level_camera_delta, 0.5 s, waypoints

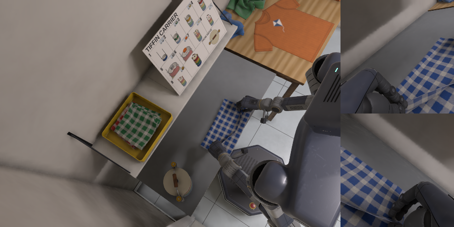R 235 1460 539, -27 96 5, -86 -27 43, 8, tips 15 34 124, 24 56 126, 6 58 125, -10 40 66, -21 39 60. L 87 1401 303, 6 98 21, 58 14 -81, 0, tips 14 -42 126, 24 -45 124, 8 -49 127, -10 -43 56, -22 -42 51. Base. Camera 1484, -12 93 34, 99 13 0

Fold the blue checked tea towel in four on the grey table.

R500500500500500500492t500508500i500492499m500490500l500500500 L500500500500500500500t502481493i498506498m498509495r500500500l500500500 B500500500
